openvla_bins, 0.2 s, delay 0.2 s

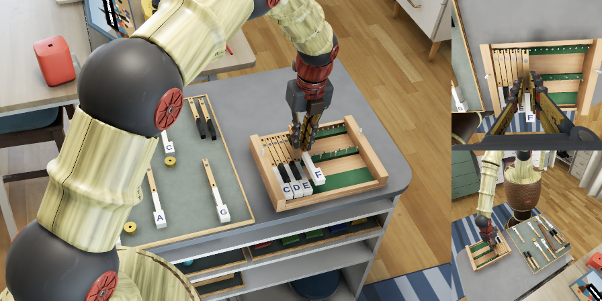R 180 -25 1287, -1 67 75, 96 -19 19, 11. Base. Camera 1754, 1 -66 -75

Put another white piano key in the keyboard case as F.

128 128 128 128 128 128 0 128 128 128
